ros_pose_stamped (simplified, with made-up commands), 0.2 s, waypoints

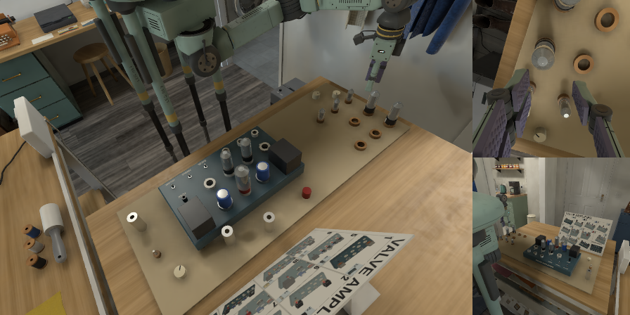R 710 292 143, 0 0 -100, 23 -97 0, 45. Base. Camera 925 -458 655, -50 38 -77, 71 70 -12
pose: {position: {x: 0.7099, y: 0.2923, z: 0.1428}, orientation: {x: 0.993, y: 0.118, z: 0.002, w: 0.001}}
gripper: {position: 0.0451}
base: {forward: 0.0000, left: 0.0000, turn_left: 0.000}

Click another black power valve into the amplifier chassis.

pose: {position: {x: 0.7260, y: 0.3047, z: 0.1308}, orientation: {x: 0.993, y: 0.118, z: 0.002, w: 0.000}}
gripper: {position: 0.0401}
